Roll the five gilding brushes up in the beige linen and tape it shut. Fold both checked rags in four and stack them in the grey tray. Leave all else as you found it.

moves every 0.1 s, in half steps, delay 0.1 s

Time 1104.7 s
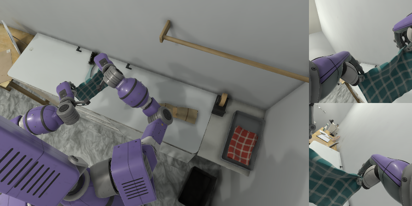C568 R417712388482590541448456574000t515541622i521556625m504557624r488552620e489725318 L383713356489589545552544427000t516459622i521444625m504444625r487444621e329687294

hold
hold
B500500497
B500500493
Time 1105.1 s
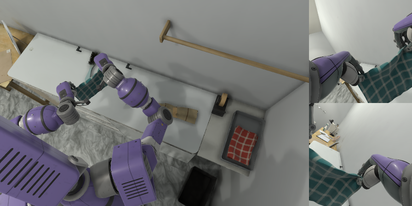C568 R418712388482590541449456574000t515541622i521556625m504557624r488552620e489725318 L383713356490589545552544426000t516459622i521444625m504444625r487444621e329687294

B500500491
B500500493
B500500502
hold
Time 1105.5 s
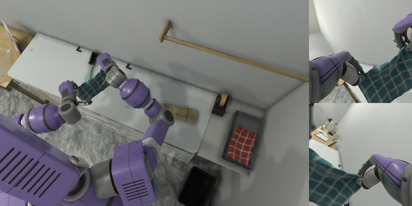C568 R420712388483590541450456575000t515541622i521556625m504557624r488552620e490725317 L385713357490589545551544426000t516459622i521444625m504444625r487444621e330687296

hold
hold
hold
hold
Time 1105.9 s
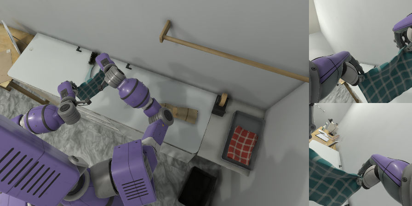C568 R419712388483590541449456574000t515541622i521556625m504557624r488552620e490725317 L384713357490589545551544426000t516459622i521444625m504444625r487444621e329687295

hold
hold
hold
hold
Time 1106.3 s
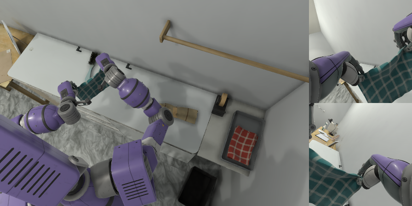C568 R419712388483590541449456574000t515541622i521556625m504557624r488552620e490725317 L384713357490589545551544426000t516459622i521444625m504444625r487444621e329687295

hold
hold
hold
hold
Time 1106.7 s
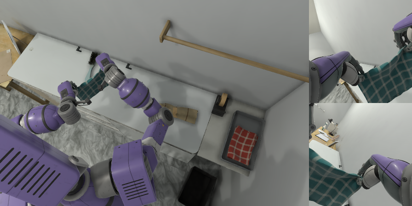C568 R419712388483590541449456574000t515541622i521556625m504557624r488552620e490725317 L384713357490589545551544426000t516459622i521444625m504444625r487444621e329687295

hold
hold
hold
hold
hold
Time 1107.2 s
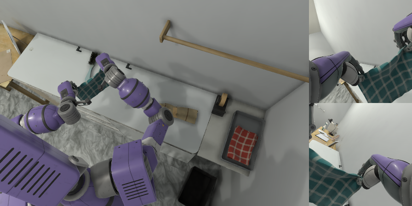C568 R419712388483590541449456574000t515541622i521556625m504557624r488552620e490725317 L384713357490589545551544426000t516459622i521444625m504444625r487444621e329687295

hold
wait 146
R494506501 L494506501
R488514502498498498500 L488514500498498498500
R480522503497494496500 L480522499496494499500
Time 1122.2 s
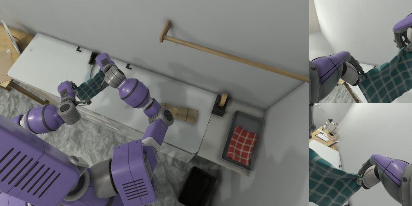C568 R419713388483590540449457574000t515541622i521556625m504557624r488552620e489725317 L384713357490589545551544426000t516459622i521444625m504444625r487444621e329688295

R474526504497494496500 L476526500495494497500
R475530506495494497500 L478528500497494496500
R475528506496494499500 L482528499498494498500
R473528507498494498500 L486530498496496499500
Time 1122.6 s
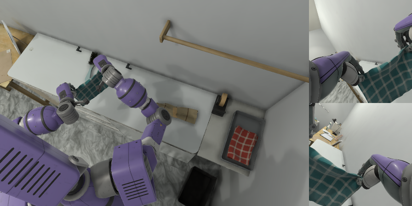C568 R413719389483591537445460573000t515541622i521556625m504557624r488552620e486726318 L379719356490590542555540427000t516459622i521444625m504444625r487444621e326692292

R475528508497496496500 L489528498497496496500
R473528511498494498500 L491528495497492496500e500510498
R473530511498490498500 L495528495498490498500e504510501
R473528511498490498500 L499528494498490498500e509514503
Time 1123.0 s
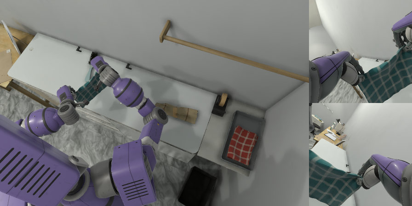C568 R407726391483592534440463571000t515541622i521556625m504557624r488552620e482727318 L376726356490591540560537429000t516459622i521444625m504444625r487444621e326694291

R473524511498490498500 L499526494497490496500
R473528509497490496500 L497528494497490496500
R473526511498490498500 L497526496498490498500
R473528511498488498500 L499528496498488498500
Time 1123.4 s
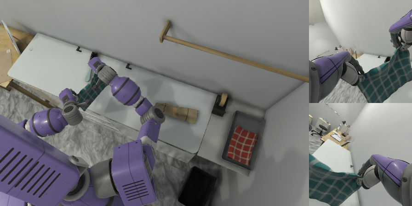C568 R402732393483593531434465567000t515541622i521556625m504557624r488552620e478726320 L376732354489592537566535433000t516459622i521444625m504444625r487444621e328698292

R476528512498488498500 L499528496498488498500
R478528512498488498500 L499530496495488497500
R481530509497488496500 L499532496495488497500
R489536504497490496500 L503536495498490498500e513516504
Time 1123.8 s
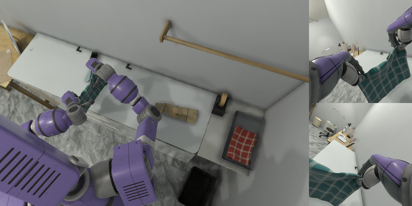C568 R396738396481594527428468561000t515541622i521556625m504557624r488552620e474724321 L376738353487593533572532439000t516459622i521444625m504444625r487444621e331703292

R500536500500494500500 L508536497500494500500e513514504
R511538494 L511536496
R519534491 L517534493
R521532490500500500500 L521532490
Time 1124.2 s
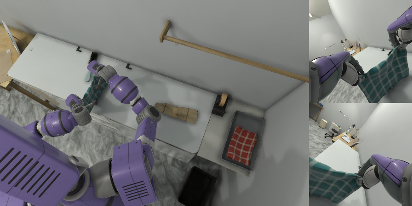C568 R397746395481595526425469559000t515541622i521556625m504557624r488552620e476727319 L378746352486594533575531441000t516459622i521444625m504444625r487444621e334707293

R523532492 L523532490
R523530490 L523530490
R525532490500500502500 L524530488
R527530489 L526530487500500502500
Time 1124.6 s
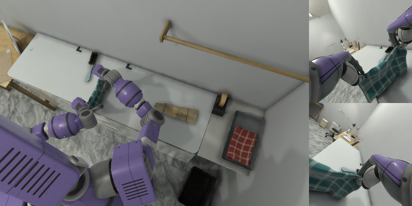C568 R401752394481595526425469559000t515541622i521556625m504557624r488552620e480729316 L382752351486594533575531441000t516459622i521444625m504444625r487444621e337710293

R527528489502500502500 L527528489502500502500e523514506
R526528487 L526528487
R526526487 L526526487
R528526487 L528526487500500502500
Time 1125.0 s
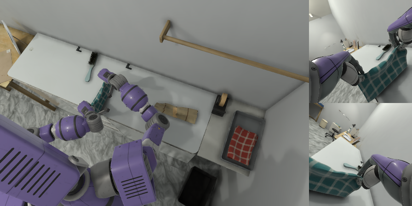C568 R407759391480594527426467558000t515541622i521556625m504557624r488552620e485733312 L388759348486593533575533442000t516459622i521444625m504444625r487444621e342714294

R528526487500500502500 L528526487
R530526487 L528524487502500502500e528508509
R528526487500500502500 L528526487e530490519
R528524487 L529524489e533480525
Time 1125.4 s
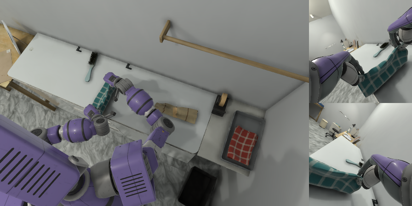C568 R414765388479594527426466558000t515541622i521556625m504557624r488552620e493735306 L395765345484593534574534442000t516459622i521444625m504444625r487444621e350717296

R528524487502498502500 L529524489500500502500e537482524
R530526487 L530524487e538488522
R528526487500500502500 L530522487500498500500e540492517
R528524487500500502500 L528522487500498500500e541494513
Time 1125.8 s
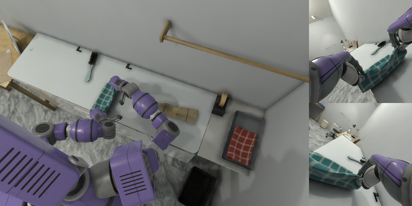C568 R420770385478593528426465557000t515541622i521556625m504557624r488552620e498736302 L401770342483592535574535442000t516459622i521444625m504444625r487444621e358714301

R530522487 L530524485500500502500e542498509
R530522487500498502500 L530524487500500502500e542502507
R530524487502498502500 L530524487502498502500e541504505
R530524487 L530522487e541506503
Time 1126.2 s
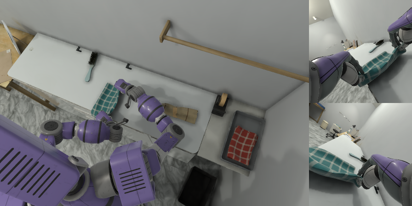C568 R426775382476593529426464557000t515541622i521556625m504557624r488552620e503735299 L407775339482592536574537443000t516459622i521444625m504444625r487444621e365714302

R530522487500500502500 L532520484500500502500e541506501
R530520487501500504500 L532520484e540508497
R532522486 L532520486500500502500e542510495
R532522486502500502500 L532520486502500502500e541510493
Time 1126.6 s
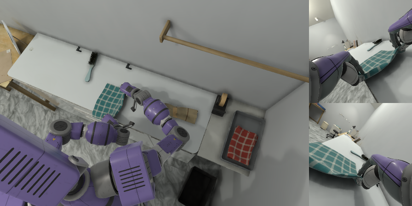C568 R433780380475592530426462556000t515541622i521556625m504557624r488552620e508734295 L413780336480591536574538444000t516459622i521444625m504444625r487444621e374715302

R534522486502500502500 L532520484502500502500e541512493
R526514487 L526514487e533508494
R519510491500500502500 L517510491500500502500e523506494
R510504496 L510504496e513502496
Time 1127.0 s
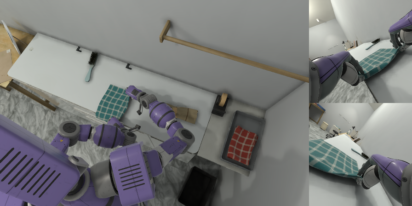C568 R439784377474591531427460555000t515541622i521556625m504557624r488552620e514733292 L420784333479590538573540445000t516459622i521444625m504444625r487444621e383717301

hold
hold
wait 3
R500500500r500501500 L500500500
R502500500t501503499i500497499m500501500r500504501 L502502500t500497499i500502499m500500499r500497501
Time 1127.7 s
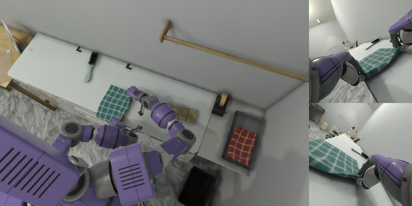C568 R441785376473591531427460555000t515541622i521556625m504557624r488552620e515732292 L421784333478590538573541445000t516459622i521444625m504444625r487444621e385718300

Rt500492502i500506500m500507501r500510501 L504502499t500508501i500493500m500492500r500491501
R504500497t500484502i500513500m500512501r500511501 L504500497t499516502i500487501m500487501r500487501
R504500497t500483502i500514500m500511500r500514500 Lt499517502i500487501m500488501
Ri500509500 L504500497r500494500
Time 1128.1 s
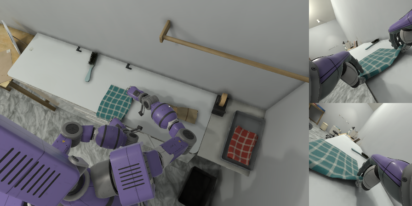C568 R441784376473591531427459555024t515528624i521567625m504567625r488565621e515731292 L422785333478590538573541445024t515472624i521433625m504433625r487432622e385718300

R502500500t500496500i500503500 Lt500504500
hold
hold
hold
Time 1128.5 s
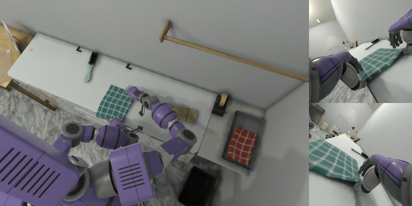C568 R441784376473591531427459555031t515524624i521570625m504570625r488570621e516731292 L422785332478590538573541445030t515476624i521430625m504430625r487429622e385718300

hold
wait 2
R500494498502500502500 L502492500502502502500e508482511
R502484498503502504500 L502484500e515468518
R505476495503504504500 L504476497503504504500e522458521
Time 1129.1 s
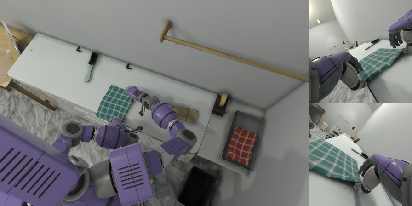C568 R441784376473591532427459555031t515524624i521570625m504570625r488570621e516731291 L422784332478590539573541445030t515476624i521430625m504430625r487429622e386716301

R505470495505504505500 L505468495505506505500e526450520
R505468495505506505500 L505466495505506507500e527450516
R505466495505506505500 L505466495503506508500e527452514
R503474495503504506500 L504474497503504506500e520464509
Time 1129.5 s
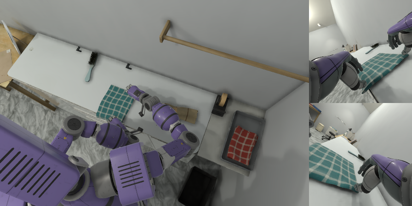C568 R443777375471589536431454556031t515524624i521570625m504570625r488570621e518731288 L423777332477587543569546444031t515476624i521430625m504430625r487429622e391706305

R502482498503502504500 L502482500e513476506
R502490500502502502500 L500490500500502502500
hold
hold
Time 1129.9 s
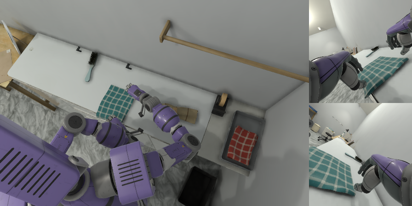C568 R443773374469587538434452557031t515524624i521570625m504570625r488570621e519732285 L424773331476586545566548442031t515476624i521430625m504430625r487429622e394700307

hold
R498500500e510486510
Re521466525
Re524458530
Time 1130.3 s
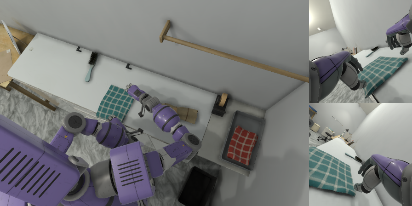C568 R443773374469587538434451557031t515524624i521570625m504570625r488570621e520731286 L424773331476586544566548442031t515476624i521430625m504430625r487429622e394700306

Re521460529
Re517466526
Re512472520
Re507476517
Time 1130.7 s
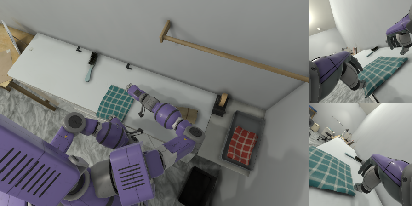C568 R443773374469587539434451557031t515524624i521570625m504570625r488570621e524722292 L424773331476586544566548442031t515476624i521430625m504430625r487429622e394701307

Re507478515
Re504480513
Re504482513
Re504482513
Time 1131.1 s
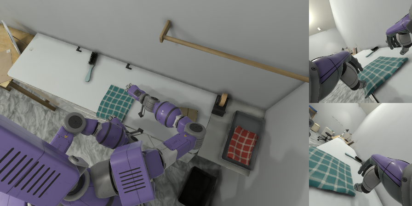C568 R443773374469587539434451557031t515524624i521570625m504570625r488570621e526718295 L424773331476586545566549442031t515476624i521430625m504430625r487429622e394700306

Re504486511
Re502484512
Re502484512
Re502482512
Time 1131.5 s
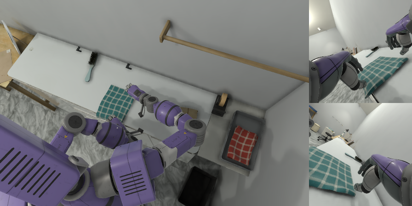C568 R443773374469587539434451557031t515524624i521570625m504570625r488570621e526714298 L424773331476586545566549442031t515476624i521430625m504430625r487429622e394700307

Re502482512
R501496496500502502500t500494500i500505500m500506500r500506500e505484505 L496498501502502500500t500505500i500495500m500495500r500496500
R503490483501508504500t500489500i500511500m500511500r500511500 L486494500502508502500t500511500i500490500m500489500r500490500
R502484467503514506500t500487500i500512500m500512500r500512500 L474488501505514505500t500513500i500487500m500487500r500487500
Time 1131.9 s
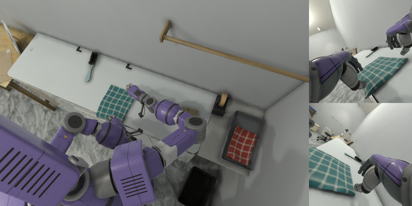C568 R443772373469587540436450558041t515519624i521575625m504575625r488576621e528711299 L422772332476586546564549441040t515480624i521426625m504425625r487425622e393699307

R500480451506520509500 L461486499507522507500
R498480443506524511500 L453488500509526507500
R494482440506526511500 L449490501509528507500e455482512
R487486439506526511500 L450492503509528507500e449490509
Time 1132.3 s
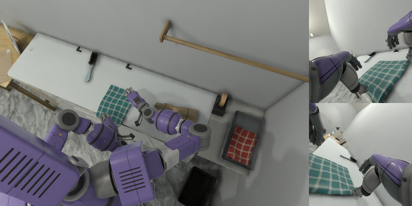C568 R443768361470582548450444566058t515510624i521583625m504583625r488583621e531713291 L413770332482581555549556434058t515489624i521417625m504417625r487416622e385695310

R482492440506524511500 L452496504509526507500e446496505
R478498441506524511500 L454500506509528507500e429510498
R474502442508524509500e475550474 L456504506509528505500e401528489
R470506444509524507500e467558473 L458506503511526502500e388542477
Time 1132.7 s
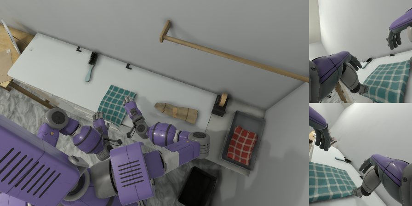C568 R439766349473578557468437571058t515510624i521583625m504583625r488584621e529721284 L403769333491577563532563429058t515490624i521417625m504417625r487416622e369697309

R466508443509522507500 L458510503511526502500e387542467
R464512445507520507500 L460512503511524502500e398534461
R462514446507520507500 L462514505511524502500e407526455
R463518448509520507500 L462516505511524502500e416520452
